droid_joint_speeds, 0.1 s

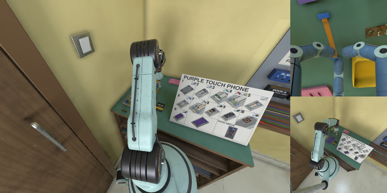R joints 108 47 76 13 61 -40, -207 -578 38, 0 1 -100, 27 -96 -1, 14, tips 0 -15 132, 13 8 133, -13 8 133. Torso joints 143. Base. Head -97 43. Camera -27 128 599, -9 -73 -68, -99 13 0

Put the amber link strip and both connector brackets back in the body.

[0.12, 0.30, -0.51, 0.00, 0.25, -0.64, 0.90, 0.000, 0.000, 0.000, 0.000, 0.000, 0.000, 0.000, 0.000, 0.000, 0.000, 0.000, 0.000, 0.00, 0.00, 0.00]
